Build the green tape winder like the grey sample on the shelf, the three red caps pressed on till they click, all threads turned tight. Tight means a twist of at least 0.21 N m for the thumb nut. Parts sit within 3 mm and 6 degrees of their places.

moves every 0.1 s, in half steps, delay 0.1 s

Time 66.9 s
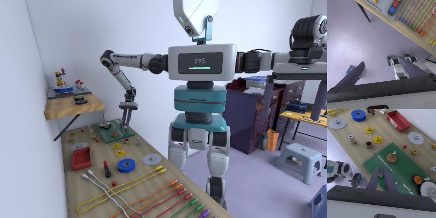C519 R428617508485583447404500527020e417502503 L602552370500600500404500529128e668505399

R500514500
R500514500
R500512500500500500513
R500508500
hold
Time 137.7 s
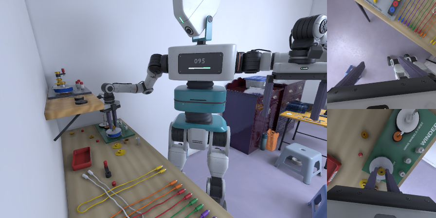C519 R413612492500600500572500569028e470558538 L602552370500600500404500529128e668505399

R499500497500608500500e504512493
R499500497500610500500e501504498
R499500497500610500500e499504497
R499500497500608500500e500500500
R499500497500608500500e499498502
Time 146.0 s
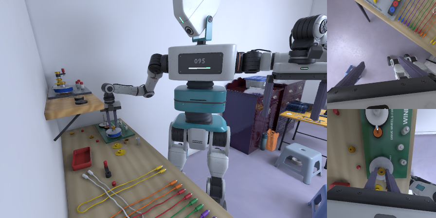C519 R413612492500600500598500520028e470561537 L602552370500600500404500529128e668505399

R499500497500606500500e500498500
R499500497498606499500e499502497
R499500497498606499500e498502499
R499498497500606500500e497498501
R499498497500606500500e497498501
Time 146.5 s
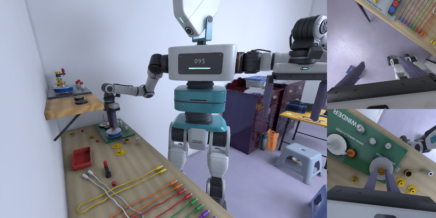C519 R413612492500600500569500427028e470561537 L602552370500600500404500529128e668505399

R499498497500606500500e499502497
R498498499500606500500e499498502
R498498499500606500500e497492505
R498498499500606500500e497492505
R498498499500606500500e499498502
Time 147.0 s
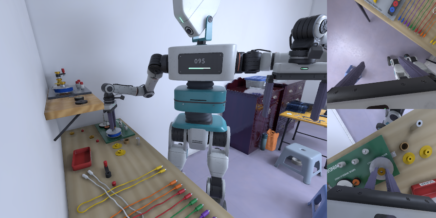C519 R413612492501600500476500403028e470560537 L602552370500600500404500529128e668505399

R498498499500606500500e498502499
R498498499500606500500e500502500
R498498499500606500500e499498502
R498498499500606500500e497498501
R498498499500606500500e500506496
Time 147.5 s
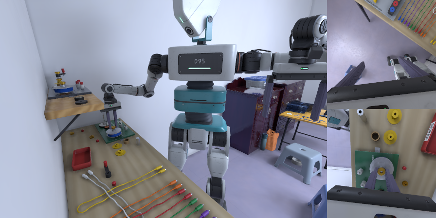C519 R413612492500600500405500469028e470560537 L602552370500600500404500529128e668505399

R498498499500606500500
R498498499500582500500
R498498499500540500500e503512486
hold
hold
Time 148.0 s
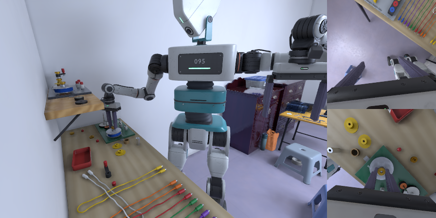C519 R413612492500600500406500535028e472565534 L602552370500600500404500529128e668505399

R500498500500500500500
hold
R498498499500500500510
hold
hold
hold
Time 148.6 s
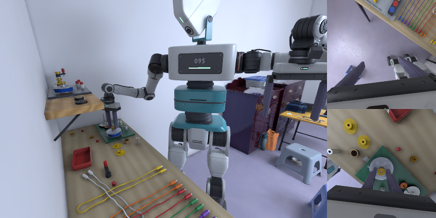C519 R412612492500600500407500536038e472565534 L602552370500600500404500529128e668505399

R502500501500476500500
R502500501500434500500
R502500501500406500500
R500500500500396500500
R500500500500396500500e481450533
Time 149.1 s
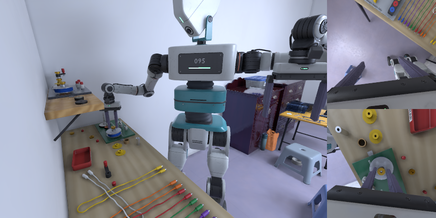C519 R412612492500600500403500474038e469557539 L602552370500600500404500529128e668505399

R500500500500396500500
R500500500500396500500e492474516
R500500500500398500500e499496502
R500500500500398500500e500500500
R500500500500396500500e501502498
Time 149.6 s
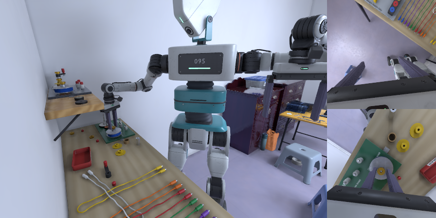C519 R412612492500600500468500405038e467551543 L602552370500600500404500529128e668505399

R500500500500396500500e499496502
R500500500500396500500e499498502
R500500500500396500500e502506496
R500500500500396500500e500500500
R500500500500398500500e500500500
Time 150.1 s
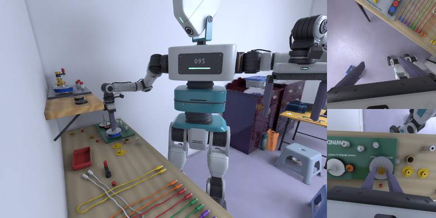C519 R412612492500600500553500415038e467551543 L602552370500600500404500529128e668505399

R502500501500396500500e500500500
R500500500500396500500e501498503
R500500500500396500500e501504498
R500500500500396500500e501502498
R500500500500396500500e499496502
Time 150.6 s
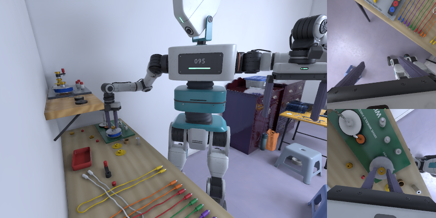C519 R412612492500600500600500507038e467551543 L602552370500600500404500529128e668505399

R500500500500396500500e499498502
R500500500499398502500e503504499
R500500500499398502500e502500501
R500500500500396500500e501502498
R500500500500396500500e497496501
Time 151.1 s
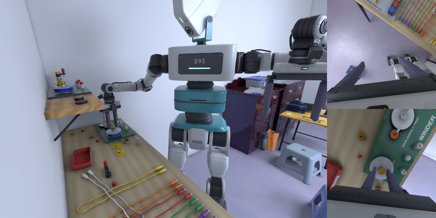C519 R412612492500600500549500587038e467551543 L602552370500600500404500529128e668505399

R500500500500396500500e499498502
R500500500500412500500
R500502500499444502500
R500502500500472500500e500494504
R500500500500490500500
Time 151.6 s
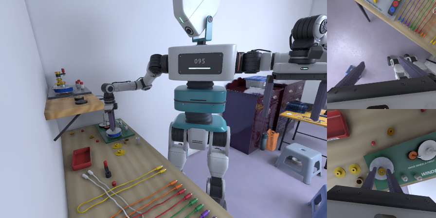C519 R413612492500600500485500599038e466548544 L602552370500600500404500529128e668505399

R498500499500498500500
hold
R500500500500500500481
hold
hold
hold
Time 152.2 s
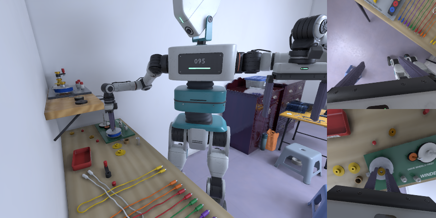C519 R412612492500600500484500599028e466548544 L602552370500600500404500529128e668505399

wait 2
R501500498500524500500
R501500498500568500500
R501500498500596500500
R501500498500606500500e519550472
R501500498500608500500
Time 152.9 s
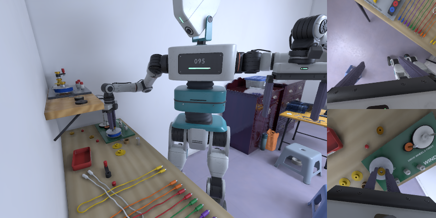C519 R412612492500600500535500594028e469556540 L602552370500600500404500529128e668505399

R501500498500608500500e511532479
R501500498498606499500e505512491
R499500497498606499500e502506496
R499500497500608500500e501502498
R499500497500608500500e499498502
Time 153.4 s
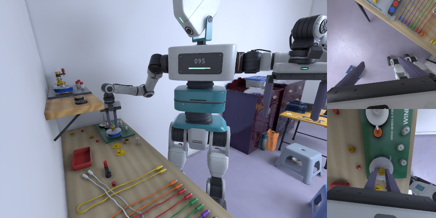C519 R413612492500600500595500530028e470560537 L602552370500600500404500529128e668505399

R499500497500608500500e500500500
R499500497500608500500e499504497
R497500496500608500500e499502497
R497500496500608500500e499498502
R497500496499606502500e500500500
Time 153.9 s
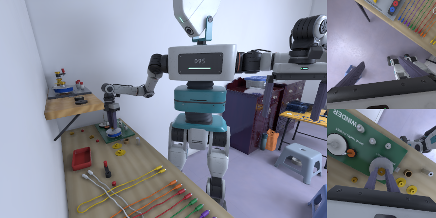C519 R413612492501600500569500428028e470560537 L602552370500600500404500529128e668505399

R497500496499606502500e501504498
R496498498499608502500e501502498
R496498498500608500500e499498502
R496498498500608500500e498500499
R496498498500608500500e501504498
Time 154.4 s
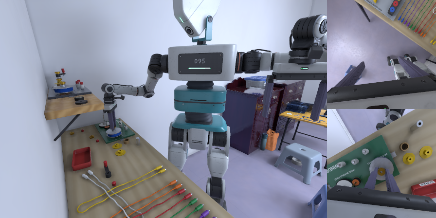C519 R413612492501600500476500403028e470561537 L602552370500600500404500529128e668505399

R496498498501608503500e500502500
R498498499502608501500e499498502
R498498499500606500500e500498500
R498498499500606500500e501502498
R498498499500606500500e500502500
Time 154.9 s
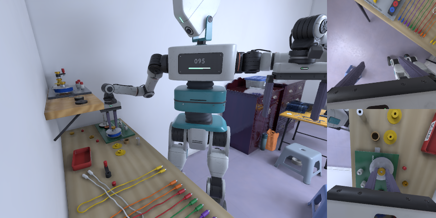C519 R413613492500600500405500469028e471561536 L602552370500600500404500529128e668505399

R497498501500606500500
R500498500500582500500e508524480
R500498500500540500500
hold
hold
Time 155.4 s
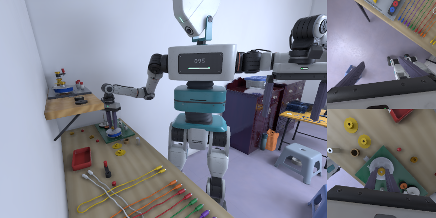C519 R413613492500600500406500535028e472564534 L602552370500600500404500529128e668505399

R500498500500500500510
hold
hold
hold
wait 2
R500500500500492500500
